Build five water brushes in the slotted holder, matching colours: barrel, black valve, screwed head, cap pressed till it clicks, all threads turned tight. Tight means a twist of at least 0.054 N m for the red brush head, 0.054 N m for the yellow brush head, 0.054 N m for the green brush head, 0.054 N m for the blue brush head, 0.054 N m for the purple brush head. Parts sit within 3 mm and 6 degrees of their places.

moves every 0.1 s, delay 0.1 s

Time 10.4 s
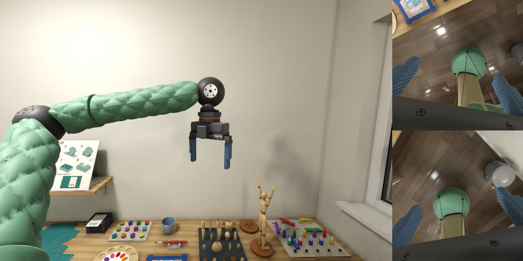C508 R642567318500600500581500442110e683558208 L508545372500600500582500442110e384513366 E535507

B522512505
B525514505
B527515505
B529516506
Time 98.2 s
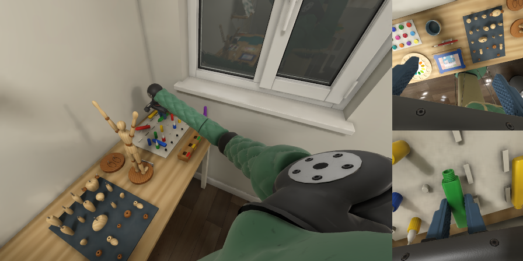C544 R445670455501598519417490555021e543645365 L362529281500600500580500560110e331497160 E463543

R503469455505524529500
R510474460503524530500
R518481465501523532500e521545442
R524486469499521533500e518545436
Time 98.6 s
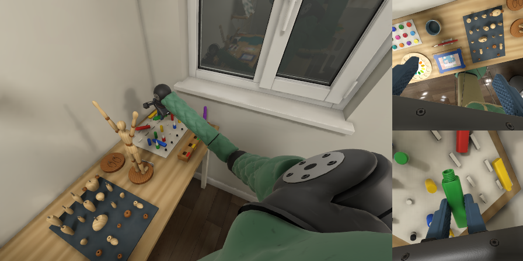C544 R446658438469590530451458576021e554663346 L362529281500600500580500560110e330497161 E463543

R529490471497520533500e515543431
R532490471495520534500e511540426
R534491473493518534500e504535425
R537493475491515535500e499530424
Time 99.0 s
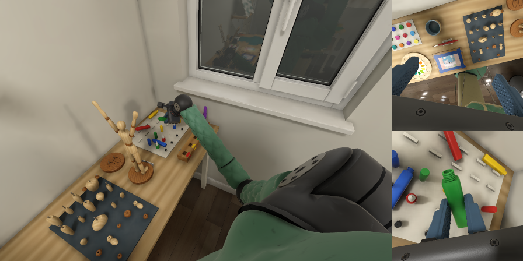C544 R457653426441571539496449586021e559679317 L362529281500600500580500560110e330497161 E463543

R543497478489513535500e498525425
R549501482488512535500e498519429
R554508487488509533500e501513438
R558513492488507531500e502508448
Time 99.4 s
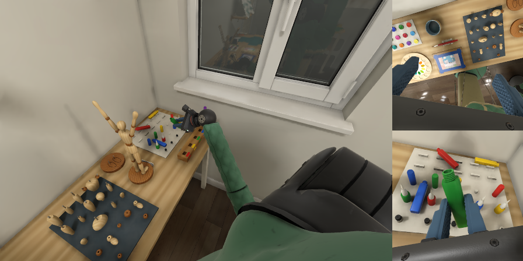C544 R475652418420543543532471590021e560687288 L361529281500600500580500560110e330497162 E463543

R554514496489504527500e501504462
R545513497490502522500e499503473
R528513498494501514500
R513513499497501506500
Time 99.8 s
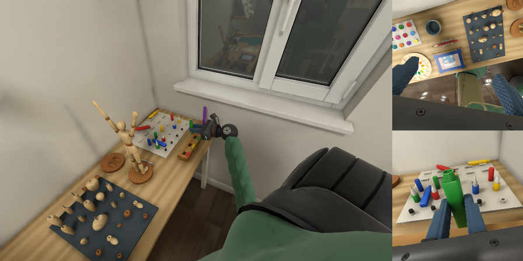C544 R495658416411519542542498591021e561689275 L361529282500600500580500560110e330497162 E463543

R503508500
hold
hold
R501499499
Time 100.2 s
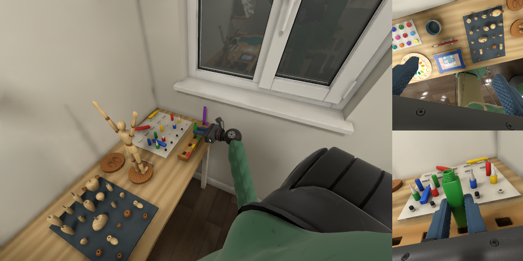C544 R497661416411518542543500590021e561689274 L361529282500600500580500560110e330497162 E463543

hold
R501502500500499501500
R500506500500498501500
R500510500
R501512500500499500500
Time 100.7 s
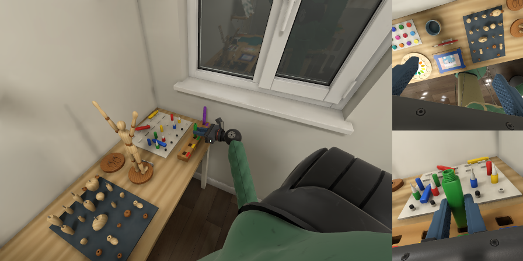C544 R496662416410517541542501591021e561689274 L361529282500600500580500560110e330497162 E463543

R501508500
hold
hold
hold
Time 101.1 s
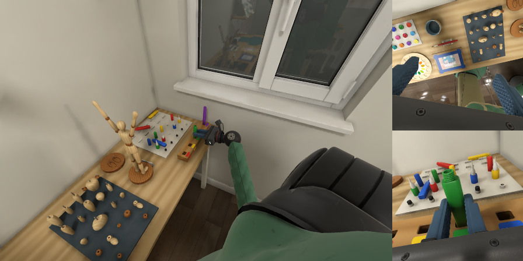C544 R496665416410517540541500591021e561689273 L361529282500600500580500560110e330497162 E463543

R501505499
R501510499
R501512500
R501510500
R501506500
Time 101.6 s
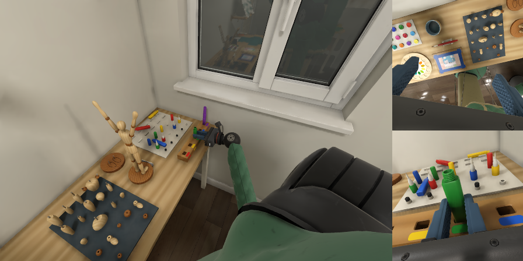C544 R496669416410517540541500591022e561689272 L361529282500600500580500560110e330497162 E463543

R501503500500500500513
R502501500
hold
hold
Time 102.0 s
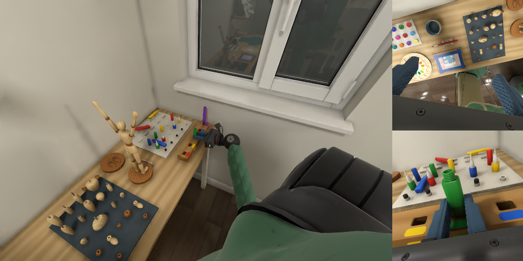C544 R496671416410517540541500591032e561689272 L361529282500600500580500560110e330497162 E463543

R501498499
R503494499e497500502
R504487498e498500504
R502477498500500499500e502499508
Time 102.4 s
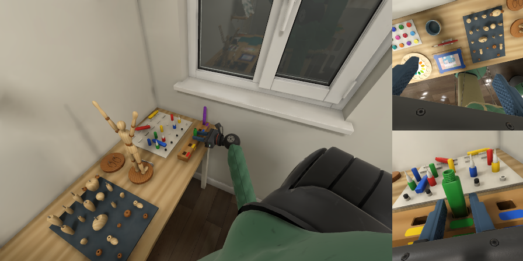C544 R497670416410517540541501591034e561689272 L361529282500600500580500560110e330497162 E463543

R496468498498500496500e505499514
R481464501496500492500e501498526
R466463504494500488500e495497539
R458464506493500485500e489495548
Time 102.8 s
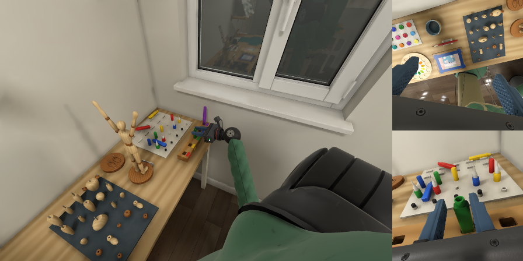C544 R491657416412526540541501591034e561688281 L361529282500600500580500560110e330497162 E463543

R455467506492501484500e484493555
R452475503490501480500e480490559
R451485500489501477500e477486561
R452493498488501476500e474482561
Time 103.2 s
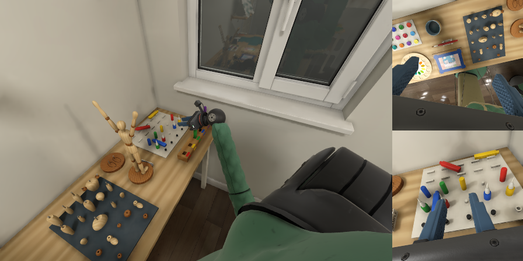C544 R472646417422552536542501591034e555684303 L361529282500600500580500560110e330497162 E463544

R453502496487501475500e470481559
R458510495487501474500e468480553
R461516493488501474500e466479546
R468528491488501475500e470482534
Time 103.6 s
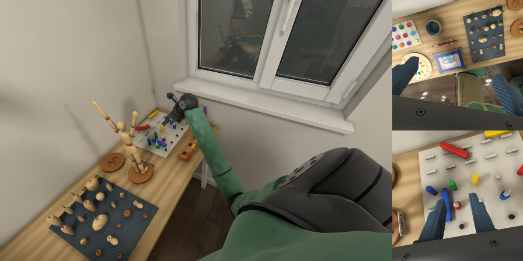C544 R453648416447581525545502589034e543677323 L362529281500600500580500560110e330497161 E463544

R474539488488501476500e474487524
R484543488490501480500e481493513
R491540489493501484500e486496506
R496530492495500489500
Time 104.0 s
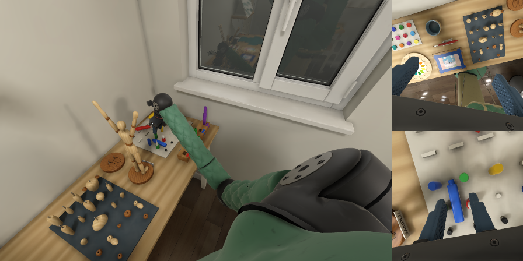C544 R444664411476596512547500588034e536673329 L362529281500600500580500560110e331497161 E463543

R497519494497500494500
R499508497498500497500
hold
hold
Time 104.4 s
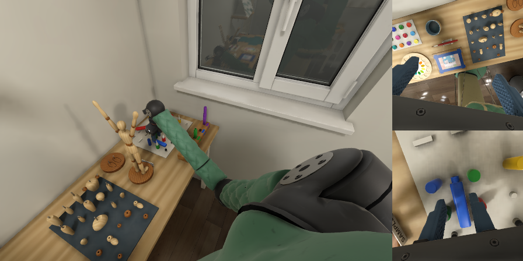C544 R442671409485599508547500588034e535673329 L362529281500600500580500560110e331497161 E463543

hold
R501503501
R500507502
R499513503
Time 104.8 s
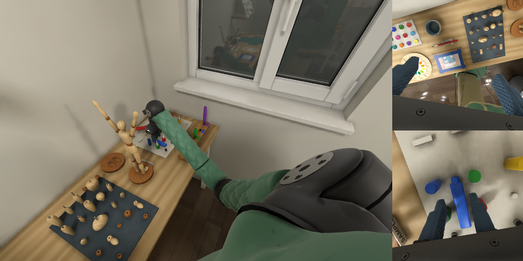C544 R442673410485599508547500588034e535673329 L362529281500600500580500560110e331497161 E463543

R498516503
R498516502
R499511500
R500505500
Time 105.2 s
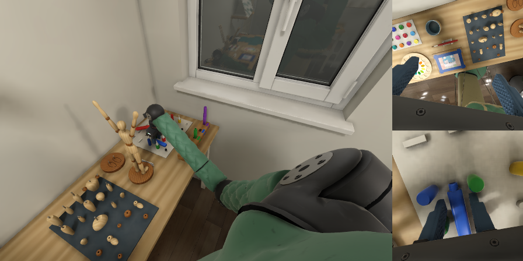C544 R441679411485599508547500588034e535674328 L362529281500600500580500560110e331497161 E463543

R500502500
hold
hold
R501499500500500501484
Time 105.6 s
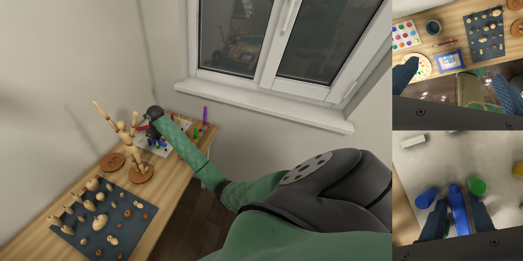C544 R441680411485599508547500588034e535674328 L362529281500600500580500560110e331497161 E463543

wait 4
R501499499500500500496
hold
hold
R502499500
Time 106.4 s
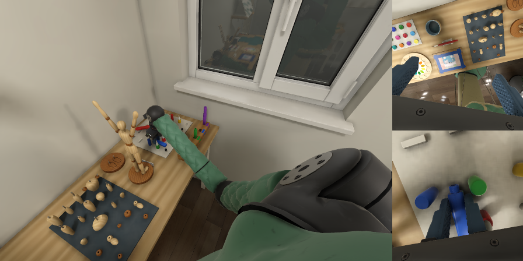C544 R441680411484598508547500588021e535674327 L362529281500600500580500560110e331497161 E463543

R502498500
R501493500
R501485500501500501500
R501476498503500505500
R501470496505500510500
R502469493508499517500
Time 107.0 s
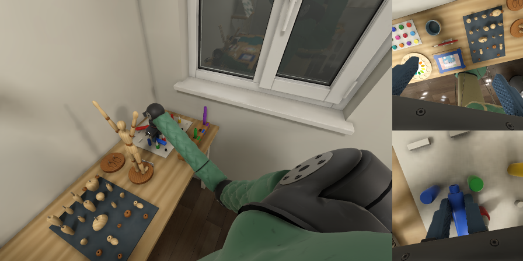C544 R441674410480597511547500588021e536675327 L362529281500600500580500560110e331497161 E463543

R504471493511499523500
R511476495513499527500e521519460
R519479501513499527500
R529483506513499527500
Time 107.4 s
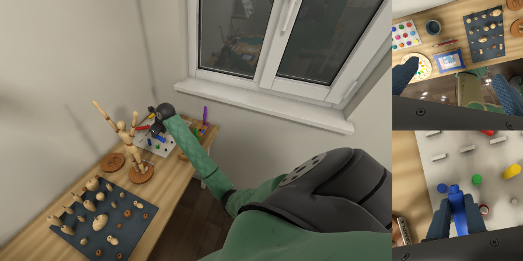C544 R443663408451584524545501589021e545681313 L362529281500600500580500560110e330497161 E463543

R537484511513499528500
R542485513514500528500
R543485514514500527500e527508460
R546486514514500527500e525505462
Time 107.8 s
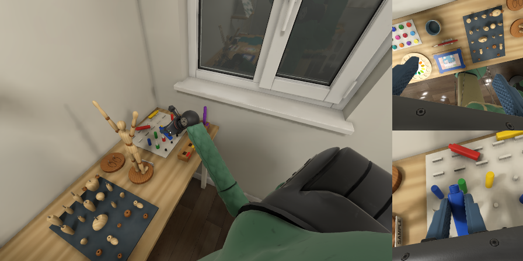C544 R457656413424554536544501590021e559686296 L362529281500600500580500560110e330497162 E463543

R550487516513500527500e523503469
R556490519513500526500e522501475
R559494522512500524500e514501483
R561497524511500522500e506501490
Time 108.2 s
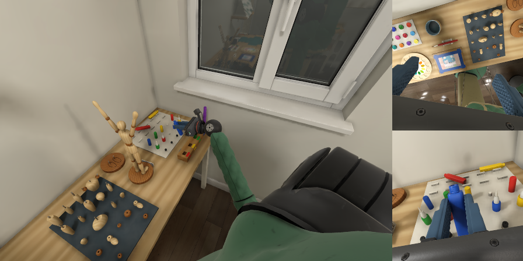C544 R477651420411517542542500591021e568687285 L361529282500600500580500560110e330497162 E463543

R558499524509500519500e495502497
R553501521508501516500
R544501517507501514500
R528505510504500509500
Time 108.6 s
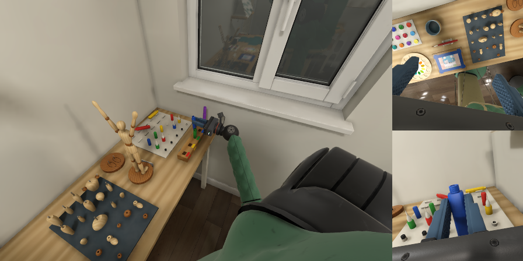C544 R499652428410489542543500590021e565687284 L361529282500600500580500560110e330497162 E463543

R512508505
R503507501
hold
hold
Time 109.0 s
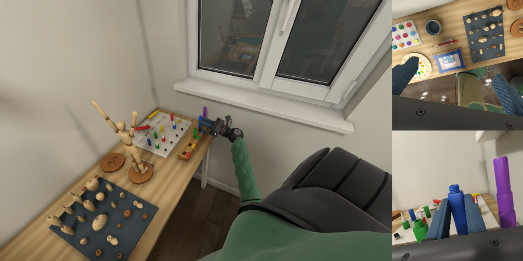C544 R504654431411483542542500591021e564687284 L361529282500600500580500560110e330497162 E463543

hold
hold
R501503499501499501500
R501507499
R500511500501499501500
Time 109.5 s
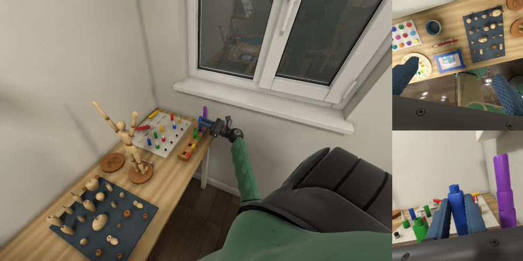C544 R504656430411482541542500591021e563687284 L361529282500600500580500560110e330497162 E463543

R500511500
R501507500
hold
hold
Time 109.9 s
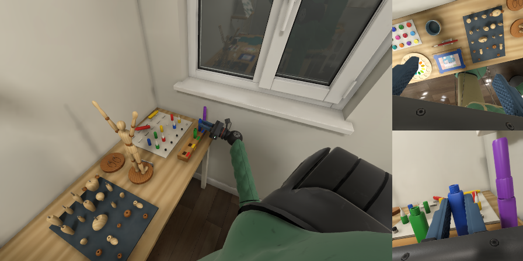C544 R504659430410481540541500591021e562688284 L361529282500600500580500560110e330497162 E463543

hold
R501505499
R501511500
R501513500
R501510500
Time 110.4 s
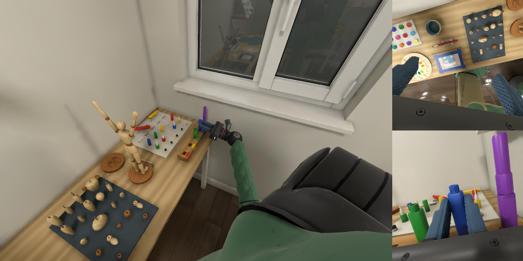C544 R504662430410481540541499591021e562688284 L361529282500600500580500560110e330497162 E463543

R501506500
R502503500500500500513
hold
hold
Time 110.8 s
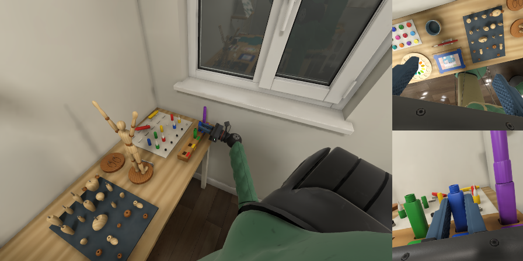C544 R504664431410481540541500591027e561688283 L361529282500600500580500560110e330497162 E463543

hold
R501498499
R503493498
R505487496
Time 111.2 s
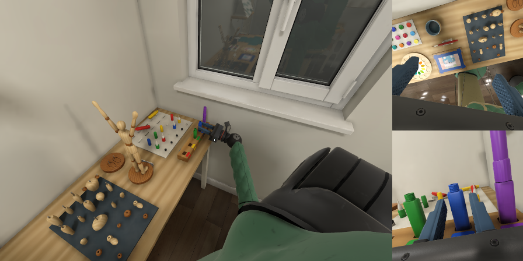C544 R504664430410481540541500591034e562688283 L361529282500600500580500560110e330497162 E463543

R506477490
R503470482
R494466472497499499500
R482468469492499497500
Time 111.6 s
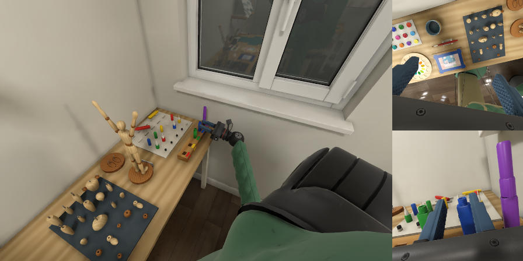C544 R505655425410482541541500591034e565688278 L361529281500600500580500560110e330497162 E463543

R470481483483499494500
R461494502474499491500e523493526
R457503516468500489500e516491545
R456507522466502488500e503491553
